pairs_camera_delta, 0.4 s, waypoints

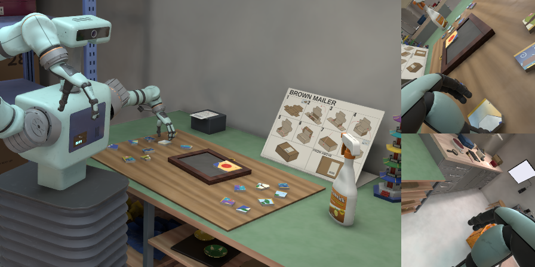R -285 -53 1266, -4 95 32, 90 18 -40, 81, tips 13 -10 103, 18 89 104, 3 90 105. L -167 13 2521, -5 95 31, -78 -23 58, 54, tips 13 -6 105, 18 -73 106, 4 -73 105. Base. Camera 874, 5 -95 -32

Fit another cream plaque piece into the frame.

R: position x=+0 y=+0 z=+0 rotation rx=+0.1 ry=+0.0 rz=+0.1 | L: position x=+0 y=+20 z=+7 rotation rx=+0.3 ry=+0.0 rz=+0.1 grip=+1 thumb thumb_x=+0 thumb_y=-1 thumb_z=+0 index index_x=+0 index_y=+0 index_z=+0 middle middle_x=+0 middle_y=+2 middle_z=+0 | base forward=+0 left=+0 turn_left=+0.0
